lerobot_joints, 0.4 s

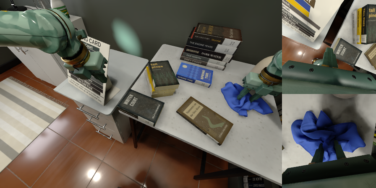R joints 92 56 -78 79 114 -105 72, 598 -407 770, 1 -1 -100, -30 -95 1, 31. L joints 135 56 -114 126 110 -75 89, 511 198 884, 29 -20 -94, -5 -98 19, 0. Torso joints 166. Base. Head 9 52. Camera 223 12 1190, 61 9 -78, 15 -99 0
{"right_j1.pos": 91.8, "right_j2.pos": 56.2, "right_j3.pos": -77.9, "right_j4.pos": 78.6, "right_j5.pos": 114.4, "right_j6.pos": -105.4, "right_j7.pos": 72.3, "right_grip.pos": 28, "left_j1.pos": 134.5, "left_j2.pos": 56.4, "left_j3.pos": -114.2, "left_j4.pos": 125.9, "left_j5.pos": 110.3, "left_j6.pos": -74.5, "left_j7.pos": 88.8, "left_grip.pos": 0, "t1.pos": 166.0, "forward.pos": 0.0, "left.pos": 0.0, "turn_left.pos": 0.0, "pan.pos": 8.6, "tilt.pos": 51.6}

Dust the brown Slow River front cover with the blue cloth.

{"right_j1.pos": 91.5, "right_j2.pos": 56.2, "right_j3.pos": -77.9, "right_j4.pos": 78.7, "right_j5.pos": 114.2, "right_j6.pos": -105.0, "right_j7.pos": 72.3, "right_grip.pos": 11, "left_j1.pos": 134.6, "left_j2.pos": 56.3, "left_j3.pos": -114.2, "left_j4.pos": 125.8, "left_j5.pos": 110.4, "left_j6.pos": -74.5, "left_j7.pos": 88.8, "left_grip.pos": 0, "t1.pos": 165.7, "forward.pos": -0.1, "left.pos": 0.0, "turn_left.pos": 0.0, "pan.pos": 8.6, "tilt.pos": 51.6}
